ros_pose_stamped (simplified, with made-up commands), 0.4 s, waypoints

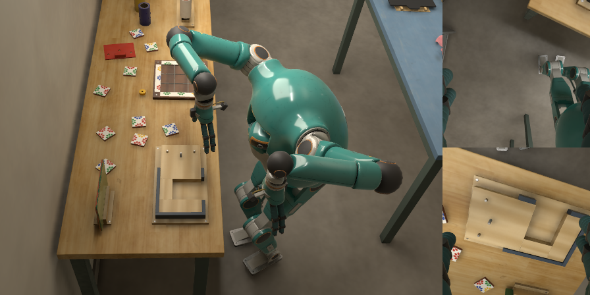R 371 9 230, 0 0 -100, 0 100 0, 126, tips 0 -75 146, 12 74 147, -12 74 147. L 298 378 240, 0 0 -100, 0 -100 0, 126, tips 0 75 145, 12 -74 147, -12 -74 147. Base. Camera 826 1046 1518, -29 -57 -77, -92 38 7
right_pose: {position: {x: 0.3711, y: 0.0088, z: 0.2297}, orientation: {x: 0.000, y: -1.000, z: 0.001, w: 0.000}}
right_gripper: {position: 0.1261}
right_thumb: {thumb_x: 0.0000, thumb_y: -0.0749, thumb_z: 0.1456}
right_index: {index_x: 0.0115, index_y: 0.0736, index_z: 0.1467}
right_middle: {middle_x: -0.0115, middle_y: 0.0736, middle_z: 0.1467}
left_pose: {position: {x: 0.2980, y: 0.3780, z: 0.2403}, orientation: {x: 1.000, y: 0.000, z: 0.001, w: 0.001}}
left_gripper: {position: 0.1261}
left_thumb: {thumb_x: 0.0000, thumb_y: 0.0751, thumb_z: 0.1454}
left_index: {index_x: 0.0115, index_y: -0.0741, index_z: 0.1465}
left_middle: {middle_x: -0.0115, middle_y: -0.0741, middle_z: 0.1465}
base: {forward: 0.0000, left: 0.0000, turn_left: 0.000}

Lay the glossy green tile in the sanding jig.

right_pose: {position: {x: 0.3714, y: 0.0089, z: 0.2296}, orientation: {x: 0.000, y: -1.000, z: 0.000, w: 0.000}}
left_pose: {position: {x: 0.2983, y: 0.3780, z: 0.2402}, orientation: {x: 1.000, y: 0.000, z: 0.000, w: 0.000}}
base: {forward: 0.0166, left: -0.0264, turn_left: 0.221}
